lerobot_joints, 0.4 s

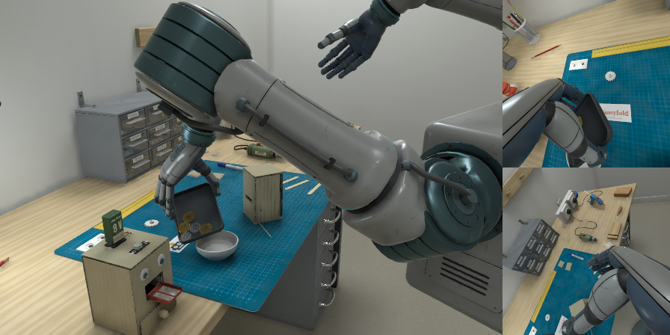R joints 148 58 72 116 77 85 -64, 503 -95 356, 41 76 -51, 57 -65 -50, 93, tips 15 -10 122, 21 103 119, 4 105 123, -13 105 119, -28 101 98. L joints 144 44 35 107 77 84 -92, 539 232 97, -3 -33 -94, -43 -85 31, 85, tips 14 2 123, 22 -99 120, 5 -98 123, -12 -93 120, -28 -94 102. Torso joints 648. Camera -146 610 453, 74 -57 -35, -62 -79 -1
{"right_j1.pos": 148.2, "right_j2.pos": 57.7, "right_j3.pos": 72.0, "right_j4.pos": 116.3, "right_j5.pos": 77.4, "right_j6.pos": 84.5, "right_j7.pos": -64.3, "right_grip.pos": 100, "right_thumb_x.pos": 14.8, "right_thumb_y.pos": -9.7, "right_thumb_z.pos": 122.0, "right_index_x.pos": 21.3, "right_index_y.pos": 103.4, "right_index_z.pos": 119.1, "right_middle_x.pos": 3.9, "right_middle_y.pos": 105.1, "right_middle_z.pos": 122.9, "right_ring_x.pos": -12.6, "right_ring_y.pos": 105.4, "right_ring_z.pos": 119.5, "right_little_x.pos": -28.4, "right_little_y.pos": 101.5, "right_little_z.pos": 98.4, "left_j1.pos": 143.9, "left_j2.pos": 43.9, "left_j3.pos": 34.8, "left_j4.pos": 106.9, "left_j5.pos": 77.2, "left_j6.pos": 83.9, "left_j7.pos": -92.1, "left_grip.pos": 92, "left_thumb_x.pos": 14.3, "left_thumb_y.pos": 1.9, "left_thumb_z.pos": 122.5, "left_index_x.pos": 21.6, "left_index_y.pos": -99.0, "left_index_z.pos": 120.5, "left_middle_x.pos": 4.7, "left_middle_y.pos": -97.8, "left_middle_z.pos": 123.0, "left_ring_x.pos": -12.4, "left_ring_y.pos": -92.7, "left_ring_z.pos": 119.8, "left_little_x.pos": -28.2, "left_little_y.pos": -94.2, "left_little_z.pos": 102.2, "t1.pos": 648.1}

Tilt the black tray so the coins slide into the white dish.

{"right_j1.pos": 148.2, "right_j2.pos": 57.7, "right_j3.pos": 72.0, "right_j4.pos": 116.3, "right_j5.pos": 77.4, "right_j6.pos": 84.6, "right_j7.pos": -64.3, "right_grip.pos": 100, "right_thumb_x.pos": 14.8, "right_thumb_y.pos": -9.7, "right_thumb_z.pos": 122.0, "right_index_x.pos": 21.3, "right_index_y.pos": 103.4, "right_index_z.pos": 119.1, "right_middle_x.pos": 3.9, "right_middle_y.pos": 105.1, "right_middle_z.pos": 122.9, "right_ring_x.pos": -12.6, "right_ring_y.pos": 105.3, "right_ring_z.pos": 119.5, "right_little_x.pos": -28.4, "right_little_y.pos": 101.5, "right_little_z.pos": 98.4, "left_j1.pos": 145.2, "left_j2.pos": 47.3, "left_j3.pos": 35.0, "left_j4.pos": 107.5, "left_j5.pos": 77.2, "left_j6.pos": 83.4, "left_j7.pos": -84.9, "left_grip.pos": 76, "left_thumb_x.pos": 16.7, "left_thumb_y.pos": -33.2, "left_thumb_z.pos": 120.3, "left_index_x.pos": 21.0, "left_index_y.pos": -79.6, "left_index_z.pos": 123.3, "left_middle_x.pos": 4.0, "left_middle_y.pos": -87.4, "left_middle_z.pos": 123.1, "left_ring_x.pos": -12.5, "left_ring_y.pos": -90.8, "left_ring_z.pos": 120.4, "left_little_x.pos": -28.3, "left_little_y.pos": -94.6, "left_little_z.pos": 102.1, "t1.pos": 648.1}
